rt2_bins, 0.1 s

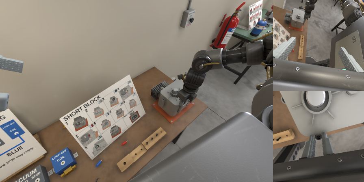R 386 -478 169, 1 0 -100, 13 -99 0, 18. L 331 68 665, -13 -81 -56, -97 -3 26, 110. Base. Camera 118 -36 806, 57 -30 -77, -47 -88 0

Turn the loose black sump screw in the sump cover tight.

0 128 128 128 128 127 174 214 128 128 128 128 128 128 0 128 128 128
